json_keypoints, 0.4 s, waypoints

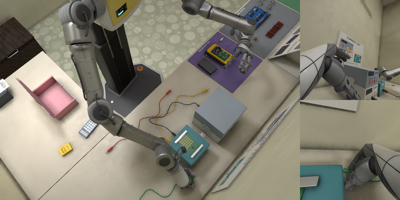R 766 -409 3, 23 33 -91, 83 -55 1, 2, tips 17 37 122, 19 63 124, 7 47 80, -11 43 72. L 651 156 167, -10 -95 -30, -68 29 -67, 104, tips 9 10 133, 25 -112 135, 6 -113 135, -11 -113 131. Camera 758 -590 1234, -30 30 -91, 81 59 -7
{"right": {"points": [738.8, -448.6, 113.2, 757.2, -402.7, 3.4, 775.2, -414.6, 3.5], "thumb": [17.5, 37.2, 122.2], "index": [18.7, 63.0, 123.8], "middle": [7.0, 47.0, 80.0], "ring": [-10.9, 43.2, 71.5]}, "left": {"points": [663.1, 269.8, 203.5, 609.0, 173.9, 125.5, 693.4, 138.4, 208.6], "thumb": [8.8, 9.9, 133.1], "index": [24.9, -112.4, 134.9], "middle": [6.5, -112.6, 135.3], "ring": [-11.4, -113.2, 131.3]}}

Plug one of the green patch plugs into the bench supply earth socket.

{"right": {"points": [738.3, -448.1, 109.1, 756.9, -402.5, -0.7, 773.6, -413.5, -0.7], "thumb": [19.7, 60.4, 111.6], "index": [23.0, 41.5, 109.8], "middle": [7.0, 47.0, 76.0], "ring": [-10.9, 43.2, 67.4]}, "left": {"points": [663.7, 269.7, 203.2, 609.6, 173.8, 125.1, 694.0, 138.2, 208.2], "middle": [6.5, -112.5, 135.3]}}
